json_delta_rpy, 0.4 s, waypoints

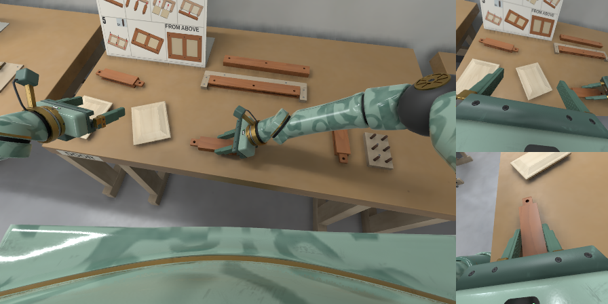R 435 33 879, 9 77 -63, 99 -13 -1, 41. L 437 329 1052, 79 -22 -57, -27 -96 0, 110. Base. Camera 97 2 1470, 47 1 -88, 2 -100 0

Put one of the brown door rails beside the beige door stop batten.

{"right": {"position": {"x": 0.0, "y": -1.2, "z": 44.6}, "rotation": {"roll": 0.0, "pitch": -0.1, "yaw": -0.1}, "grip": 0.29}, "left": {"position": {"x": -0.3, "y": -0.3, "z": 1.0}}}
